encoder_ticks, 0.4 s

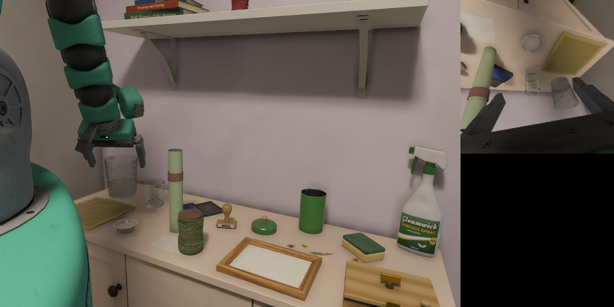R joints -59 11 -5 35 -8 -10 16, 293 448 205, 28 48 -83, -86 50 0, 110. Torso joints 416. Camera 110 -325 404, 54 81 -22, 84 -55 3
1372,2174,1992,2452,1953,1937,2231,110,416

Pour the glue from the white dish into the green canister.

1372,2172,1986,2451,1941,1938,2252,110,406
